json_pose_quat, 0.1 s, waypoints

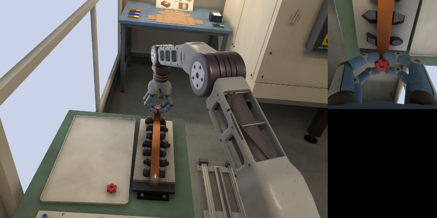R 523 -712 890, 0 0 -100, 100 7 0, 6, tips 18 -13 131, 18 9 132, -18 12 131, -18 -9 132. Base. Camera 577 201 1518, -7 -83 -56, -99 2 10
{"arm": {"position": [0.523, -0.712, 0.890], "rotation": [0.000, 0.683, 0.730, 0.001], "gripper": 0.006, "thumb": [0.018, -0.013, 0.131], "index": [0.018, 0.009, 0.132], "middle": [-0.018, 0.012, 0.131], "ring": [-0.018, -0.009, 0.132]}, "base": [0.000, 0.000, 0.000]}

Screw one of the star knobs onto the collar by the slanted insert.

{"arm": {"position": [0.524, -0.711, 0.888], "rotation": [0.000, 0.944, 0.330, 0.001], "gripper": 0.000, "thumb": [0.018, 0.002, 0.122], "index": [0.018, -0.009, 0.119], "middle": [-0.018, -0.009, 0.118], "ring": [-0.018, 0.010, 0.118]}}
